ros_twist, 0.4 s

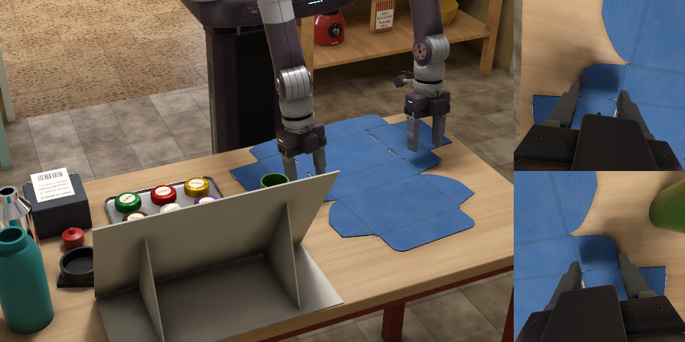R 564 -141 45, 15 8 -99, 10 -99 -7, 60. L 538 175 46, 17 -6 -98, 6 -100 7, 60. Base. Camera 1833 -750 963, -79 30 -54, 37 93 -2

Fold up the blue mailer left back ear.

right_twist: {linear: {x: 0.000, y: -0.004, z: -0.065}, angular: {x: 0.04, y: 0.01, z: 0.00}}
right_gripper: {position: 0.060}
left_twist: {linear: {x: -0.002, y: 0.001, z: -0.066}, angular: {x: -0.04, y: -0.01, z: 0.00}}
left_gripper: {position: 0.060}
cmd_vel: {linear: {x: 0.000, y: 0.000}, angular: {z: 0.000}}
